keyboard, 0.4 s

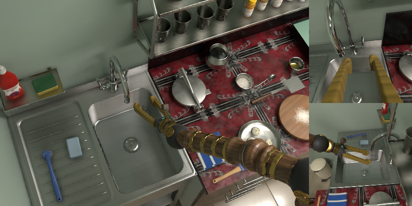R 57 1572 768, -37 60 71, 89 0 46, 56. Camera 2584, 6 90 44, 100 -6 0

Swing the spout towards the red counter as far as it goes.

> a47 r21 s27
